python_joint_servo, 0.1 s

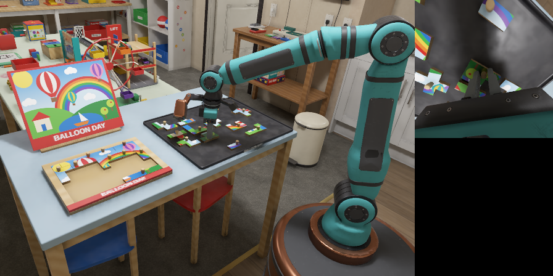R joints -57 2 114 0 64 -10, 374 485 809, 0 0 -100, -92 38 0, 18. Camera -649 838 1422, 82 -28 -50, -29 -96 6
arm.servo_j([-0.997, 0.028, 1.995, 0.001, 1.119, -0.179])
arm.gripper.move(0.018)

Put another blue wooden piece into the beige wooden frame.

arm.servo_j([-0.997, 0.026, 1.999, 0.003, 1.110, -0.180])
arm.gripper.move(0.000)
